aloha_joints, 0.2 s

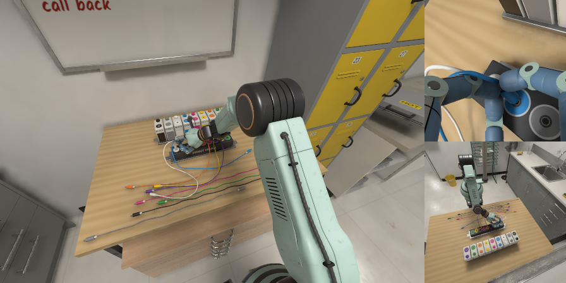R joints 1 38 96 89 43 23, 632 162 85, 46 68 -58, 9 -68 -73, 4, tips 0 -4 133, 15 5 133, -10 4 131. Torso joints 291. Base. Camera 49 184 647, 68 -23 -70, -32 -95 0
[0.015, 0.671, 1.675, 1.553, 0.756, 0.406, 0.03, 0.000, -0.004, 0.133, 0.015, 0.005, 0.133, -0.010, 0.004, 0.131, 0.291, 0.000, 0.000, 0.000]

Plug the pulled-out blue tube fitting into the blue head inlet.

[0.012, 0.656, 1.699, 1.550, 0.725, 0.381, 0.00, 0.000, 0.001, 0.130, 0.007, 0.005, 0.130, -0.007, 0.004, 0.130, 0.291, 0.000, 0.000, -0.001]
